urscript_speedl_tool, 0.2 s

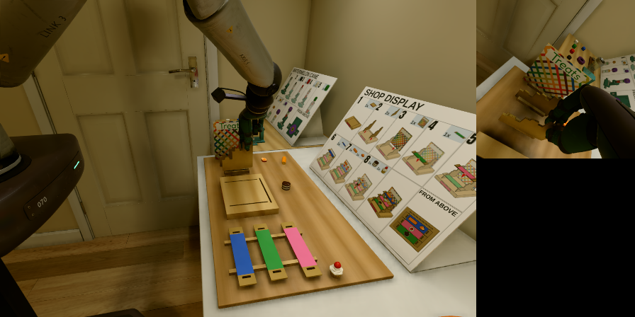R 24 282 658, 0 100 0, -17 0 99, 1, tips 15 38 124, 24 53 126, 6 55 125, -10 40 63, -22 39 57. Base. Camera 392, 0 45 90, 100 0 0

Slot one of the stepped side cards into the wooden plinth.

speedl(in_tool([-0.001, -0.201, -0.056, 0.00, 0.00, 0.00]), a=5)
rq_move(255)
set_thumb([0.000, 0.000, 0.000])
set_index([0.000, 0.000, 0.000])
set_middle([0.000, 0.000, 0.000])
set_ring([0.000, 0.000, 0.000])
set_little([0.000, 0.000, 0.000])
set_base([0.000, 0.000, 0.00])
